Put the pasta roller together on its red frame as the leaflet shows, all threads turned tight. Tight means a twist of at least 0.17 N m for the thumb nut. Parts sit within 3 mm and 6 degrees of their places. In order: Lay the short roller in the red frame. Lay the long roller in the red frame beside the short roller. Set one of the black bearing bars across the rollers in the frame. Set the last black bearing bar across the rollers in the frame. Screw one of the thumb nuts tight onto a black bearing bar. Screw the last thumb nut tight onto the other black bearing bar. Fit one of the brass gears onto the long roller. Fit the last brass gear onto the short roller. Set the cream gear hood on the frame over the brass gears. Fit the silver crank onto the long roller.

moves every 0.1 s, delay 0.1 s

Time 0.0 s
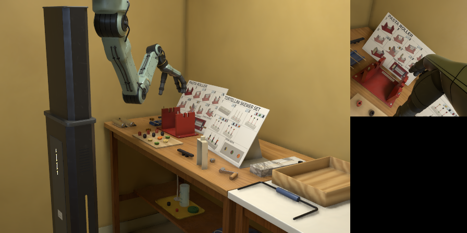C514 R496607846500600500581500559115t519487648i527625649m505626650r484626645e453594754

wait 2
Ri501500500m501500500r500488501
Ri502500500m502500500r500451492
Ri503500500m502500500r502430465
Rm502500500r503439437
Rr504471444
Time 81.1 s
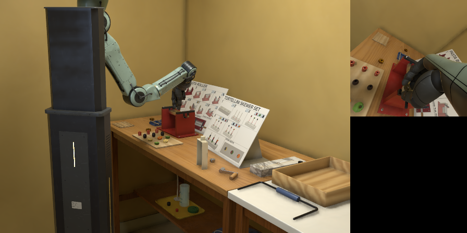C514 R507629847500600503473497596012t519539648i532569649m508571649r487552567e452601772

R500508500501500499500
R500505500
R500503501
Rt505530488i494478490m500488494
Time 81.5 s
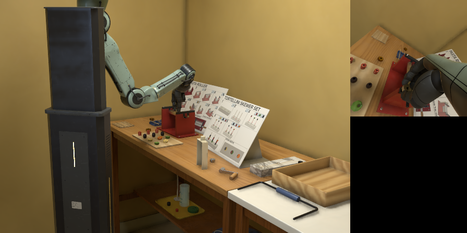C514 R507632846503600506473495596012t521539648i532569650m508570649r487552567e450602770

Rt506534485i494476489m499486493r500500501
Rt506536485
hold
R500502500500504500500m500486493
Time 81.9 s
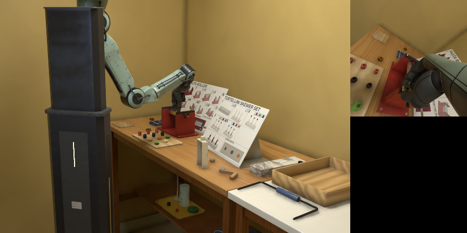C514 R507632846503600506473495596012t520539648i531570650m507570649r487552567e450602770

R500502500500510500500
R499502501500519500500
R499502500500526500500
R499503500500529500500
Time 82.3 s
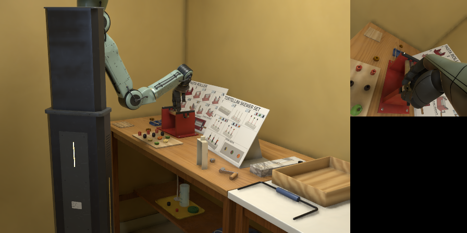C514 R507632846503600505489495599011t520539648i532569650m507570649r487552568e446604768

R499503501500530499500
R499503500500531499500
R499503500500531500500
R499503501500531500500
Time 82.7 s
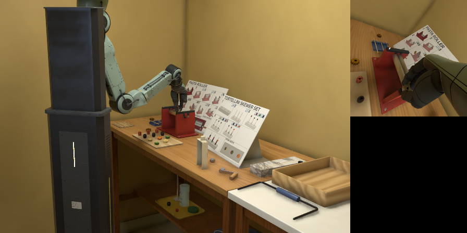C514 R507632846506600503534495594011t520540648i532570650m507570649r487552568e436608764

R498502501500531500500
R498502501500531500500
R499503501500531499500
R499503501499531499500
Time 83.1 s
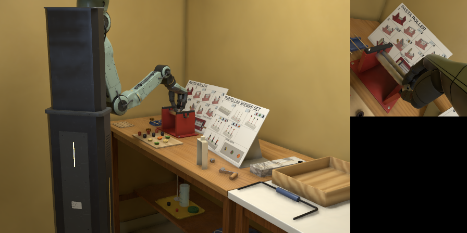C514 R506632846506600501573495568011t520540648i532570650m507570649r487552568e430609764

R499502501499531500500
R499502501500531500500i494475488
R499503501500531500500
R499502501499531500500
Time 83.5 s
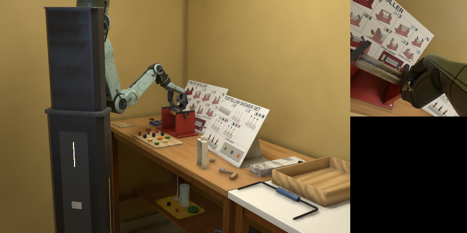C514 R506632847506600498596495528011t519540648i533569650m507571649r487552568e429608770

R499502502499530501500i490476488
R499502502499527501500
R499502501499523500500t510535484m499484492
R499502500500516500500
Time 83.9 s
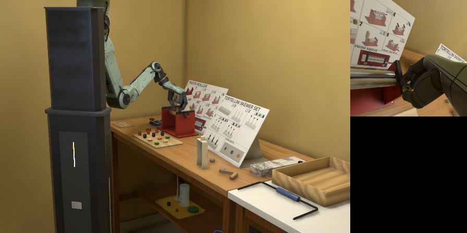C514 R506632847504600496599495488010t517540647i535566649m508572649r487552568e432604780

R498502500500510500500
Rt512535484m499483492
hold
hold
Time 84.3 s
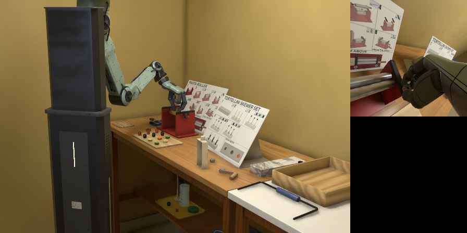C514 R506632847504600495594495467010t518541647i534567649m508572649r487552568e433602784

R499501500499500499500t506518494i494487494m500491496
R499501500499500498500t499500500i500499500m501500500
R500499500499500496500t499500500i501500500m500501500
R500498500499500494500t499500500i501500500m500501500
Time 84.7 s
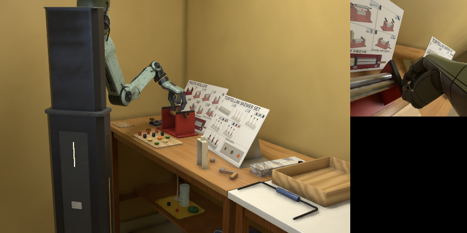C514 R506632847505600494594493468011t518540647i534568649m507571649r487552568e433603784

R501497500499500492500t500500499
R502496499499500491500t500500499i499501499m500501499
R502496499499500491500t501498499i500505499m500505499r500500501
R502496499498500491500t502495500i499511500m500509500r500498505
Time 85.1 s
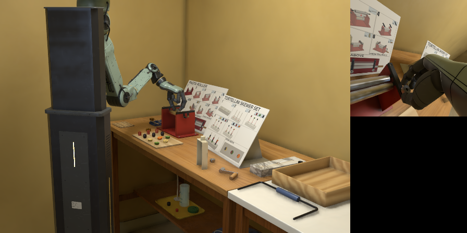C514 R507631847517598492593482468017t517535648i535569649m507573649r487552568e430604783

R502496499498500492500t502492500i498514501m501511501r500497508
R503497500499500494500t503489500i498514501m501512501r500497508
R508499504500498496500t503487500i497512500m501510500r500499506
R513500508500496499500m500506500r500500504
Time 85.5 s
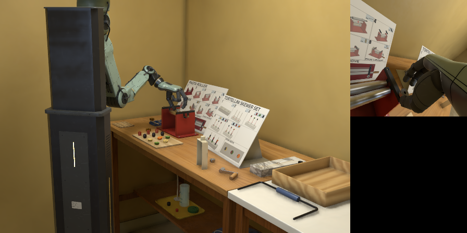C514 R508629846528595490590470469040t519525648i533583650m508585650r487549575e428605782

R515500506500496500500t500498500
R514500502500496500500t499503500r500500502
R512500498500495500500t499505500
R511499494501495499500t498507500
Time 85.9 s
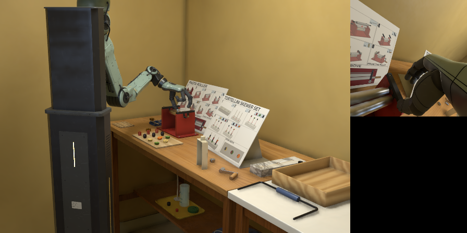C514 R514629849529595491592469474056t521516648i531590649m508591650r487549579e430604783

R509500491501495499500t497508500
R505501489500495500500
R501501486499495500500t493505500
R497501486499495500500t491501500
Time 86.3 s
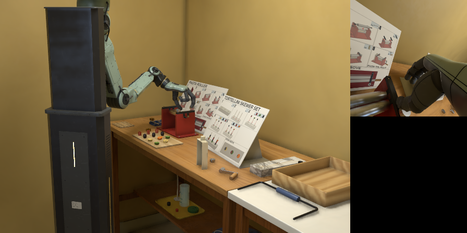C514 R518629847530595495593469481048t525524648i531591649m508591650r487549580e430605779

R492502489500495500500t491497500
R488502492500495500500t493493501i500500501
R487502497499495500500t496491501
R487502502499495500500t498490501
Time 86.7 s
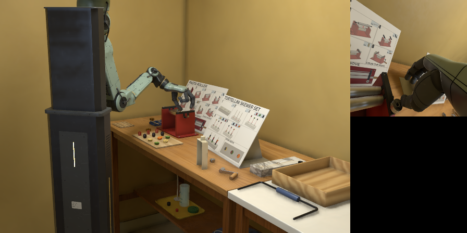C514 R517629843531595497594469486042t518530648i531591649m508591650r487549580e427608773

R488502507500495500500t501490501
R490501510500495500500t503491501
R494500512500495500500t506495500
R498501513500495501500t507498500
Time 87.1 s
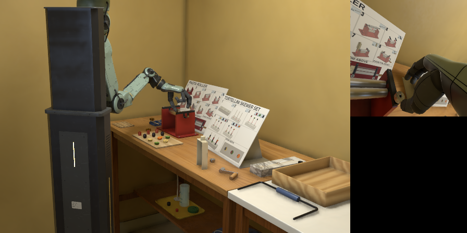C514 R511629844531595498595469495053t513519649i531591650m508591650r487549580e425609770

R503501513500495501500t506501500
R507500511501496500500t505503500
R510499507501496500500t503505500
R511500503500495500500t501506500
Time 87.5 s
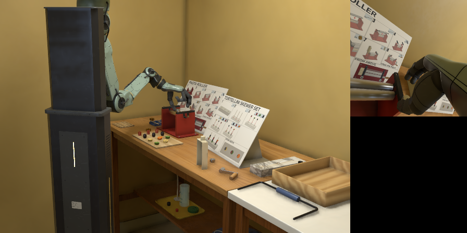C514 R512629850531595501595469502056t520516649i531591650m508591650r487549580e426608772

R511500499500495500500t499506500
R511500496500495499500t498505499
R509500492500495499500t497505499
R505501488500496500500t495505499
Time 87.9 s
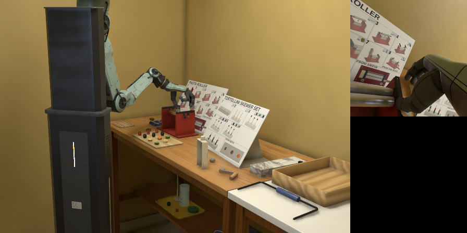C514 R517629851531595503595469509052t525520649i531591650m508591650r487549580e428608772

R501501486500495500500t492502500
R497501486500495500500t490498500
R492502489500495500500t490494501
R489503492499495500500t493491501
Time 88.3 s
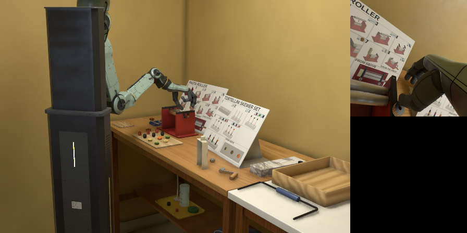C514 R518629847530595506594469515041t522530648i531591650m508591650r487549580e426610767

R487503497499495500500t496489501
R486502501500495500500t500488501
R488502506500495500500t502489501
R490501509500495500500t505492501
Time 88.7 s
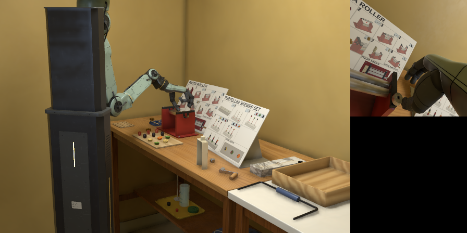C514 R513629845530595508592469522048t513524648i531591650m508591650r487549580e423611762

R494500512500495500500t507496501
R497500513500496500500t508499501
R499500508t506502500
Rt505505500
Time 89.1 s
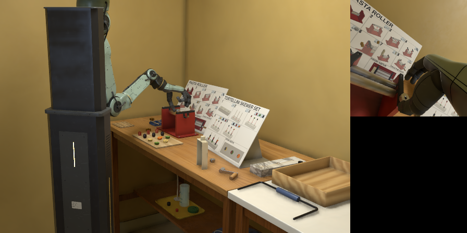C514 R510629850530595509591469529058t517514649i531591650m508591650r487549580e423611763

Rt501506499
R500500499t498505500
R501500501500499500500
R504500505500497500500t497504500
